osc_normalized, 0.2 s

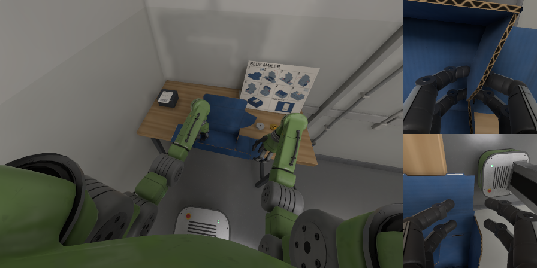R 454 -247 916, -15 26 -95, -99 2 16, 44, tips 18 -30 147, 18 30 147, -18 30 147, -18 -30 147. L 549 77 883, 2 0 -100, 3 100 0, 0, tips 17 7 141, 18 -6 141, -18 -5 139, -18 8 141. Base. Head 8 56. Camera 100 9 1581, 55 8 -83, 14 -99 0

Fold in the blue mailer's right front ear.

[-0.101, 0.156, -0.009, -0.113, -0.038, 0.005, 0.24, 0.000, -0.020, -0.005, 0.000, 0.018, -0.002, 0.000, 0.017, -0.002, 0.000, -0.012, -0.001, 0.000, 0.000, 0.000, 0.000, 0.000, 0.000, 1.00, 0.000, 0.000, 0.000, 0.000, 0.000, 0.000, 0.000, 0.000, 0.000, 0.000, 0.000, 0.000, 0.000, 0.000, 0.000, 0.000, 0.000]
